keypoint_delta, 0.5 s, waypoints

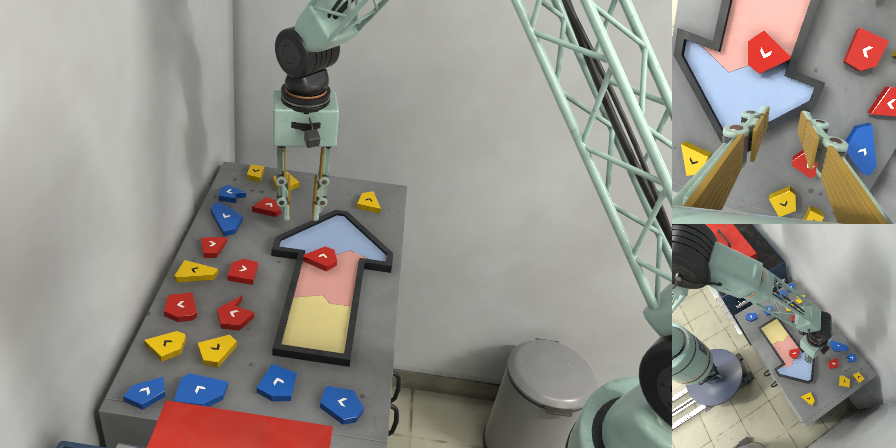R -9 803 1119, 1 100 0, -100 1 -8, 45. Base. Camera 886, 5 60 80, 100 -8 0

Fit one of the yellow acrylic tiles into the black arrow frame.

R418504665498501492498499510 B500500500
